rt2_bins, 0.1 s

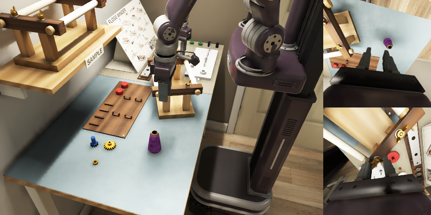R 374 -44 156, 0 0 -100, 95 -32 0, 35. L 338 349 199, 0 0 -100, 0 100 0, 36. Base. Camera 177 1026 700, 19 -76 -63, -97 -26 1

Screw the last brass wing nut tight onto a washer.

0 128 128 128 127 129 89 187 128 128 128 128 128 128 158 128 128 128
